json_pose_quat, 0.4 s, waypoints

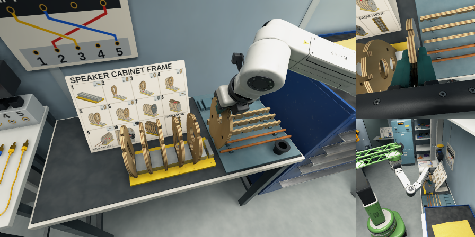R 668 -215 232, 36 -21 -91, -51 -86 -1, 13. Base. Head -44 50. Camera 498 141 626, 46 -45 -77, -69 -72 0
{"arm": {"position": [0.668, -0.215, 0.232], "rotation": [0.053, 0.943, -0.258, 0.206], "gripper": 0.013}, "base": [0.000, 0.000, 0.000], "head": [-0.768, 0.874]}

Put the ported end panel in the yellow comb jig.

{"arm": {"position": [0.674, -0.173, 0.230], "rotation": [0.052, 0.943, -0.257, 0.205], "gripper": 0.000}}
